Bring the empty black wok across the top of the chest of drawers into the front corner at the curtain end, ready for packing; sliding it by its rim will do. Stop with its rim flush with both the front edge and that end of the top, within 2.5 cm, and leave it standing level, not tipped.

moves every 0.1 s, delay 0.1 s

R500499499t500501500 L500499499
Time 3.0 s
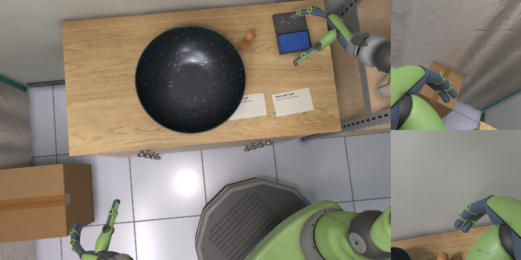C584 R571734340420560495504513599118t515472641i523610644m506610644e630632253 L437724221481560578581465547118t515527641i523390644m506390644e493626117

R499499499502497500500t500506502i500494500m500494500
R496500499504493500500t500511502i500488500m500488500
R493501499508488499500t500511504i500488500m500488500
R490502499511484499500t500512501i500488500m500488500
R488502498514481499500t500510500i500488500m500488500
R487502498515480500500t500506498i500488500m500488500
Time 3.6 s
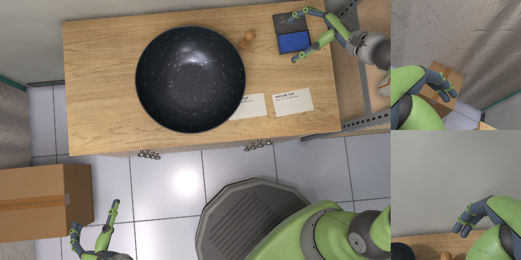C584 R569735340421561492496508600100t515483644i523598644m506599644e629633256 L436724221481560578581465547118t515527641i523390644m506390644e493626118

R486503496516479500500t500505499i500488500m500488500
R486504496517480500500t500506501i500488500m500488500
R486505496517480500500i500488500m500488500
R487505495518480501500t500508499i500495500m500494500
R487506495518481501500t500506500i500495500m500495500
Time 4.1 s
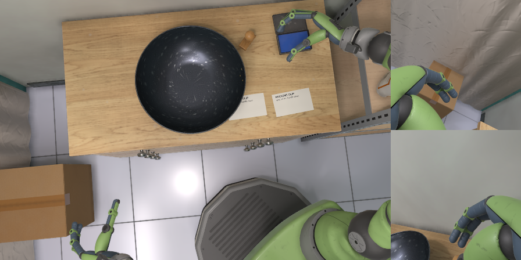C584 R564737339426565484467486593067t515495645i523577644m506577644e627637263 L436724221481560578581465547118t515527641i523390644m506390644e493626117

R487506494518481501500t500509501i500497500m500497500
R487507493518481501500i500499500m500499500
R487507493518481501500t500507502i500494499m500496499
R488508492518481501500t499502500i500499500m500499500
R488508493518481501500t500502500i500499500
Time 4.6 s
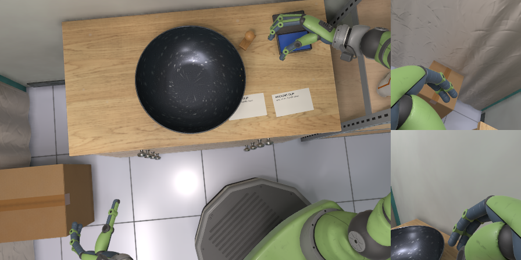C584 R559740337430568481446465576051t515506646i523572644m506572644e624642270 L436724221481560578581465547118t515527641i523390644m506390644e493626117

R488509492519481502500t500511501i499495499m500497499
R488509492519481502500t500502500i500501500m500501500
R488509492519482502500t500504501i500499500m500499500
R489509492518482502500t500497499i501504501m500502501
R489510492518482501500
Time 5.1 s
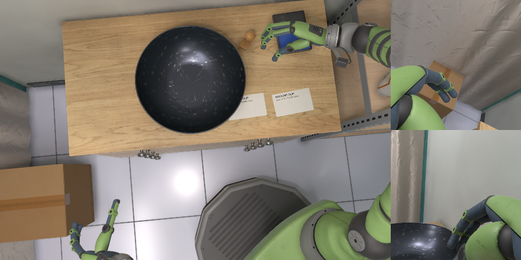C584 R554744334433572481430448549043t515512647i523569643m506571643e622647276 L437724221481560578581465547118t515527641i523390644m506390644e493626117

R489510492518481502500i500502500
R489510492519481502500
R489510492519481502500
R489511492519482502500
R489511492518482502500
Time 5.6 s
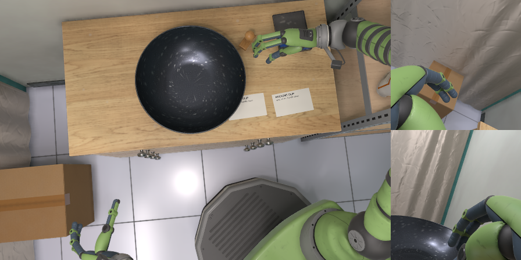C584 R550748332435574483424438520045t515511646i523571644m506571644e619652282 L436724221481560578581465547118t515527641i523390644m506390644e493626117

R490510493517483502500
R492508495514486502500
R494505496510490501500
hold
hold
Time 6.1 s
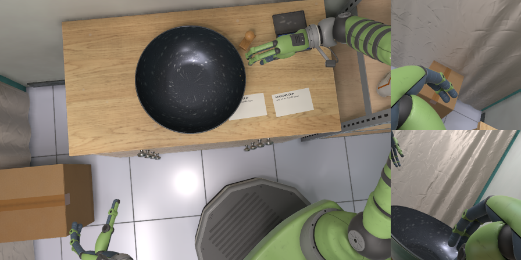C584 R546752330437576486425435487045t515511646i523571644m506571644e617656285 L436724221481560578581465548118t515527641i523390644m506390644e493626117

R500500499
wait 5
R500498498
hold
hold
hold
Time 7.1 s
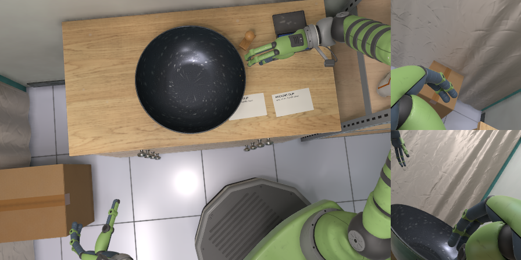C584 R546753330437577486425436484045t515511646i523571644m506571644e616656286 L436724221481560578581465548118t515527641i523390644m506390644e493626117

Rt500501500m500499500
R497504498t500505500i500495500m500495500
R492510497
R484519495t500505500i500495500m500495500
R479526494t500505500i500495500m500495500
R477528493t499505500i500495500m500495500
